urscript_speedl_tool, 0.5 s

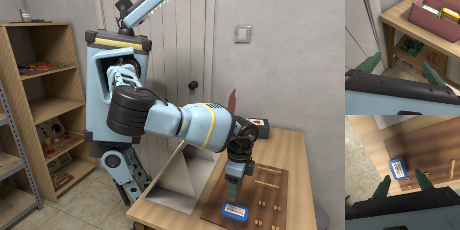R 185 489 545, 1 100 1, 49 -1 87, 66. L 3 601 1307, 81 57 -8, -10 0 -100, 110. Base. Camera 1418, -1 39 92, 100 3 0

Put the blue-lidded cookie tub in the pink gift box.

speedl(in_tool([-0.012, -0.024, 0.030, 0.01, 0.01, -0.06]), a=5) # right
rq_move(102) # right
speedl(in_tool([0.000, 0.000, 0.000, 0.00, 0.00, 0.00]), a=5) # left
rq_move(0) # left
set_base([0.000, 0.000, 0.000])
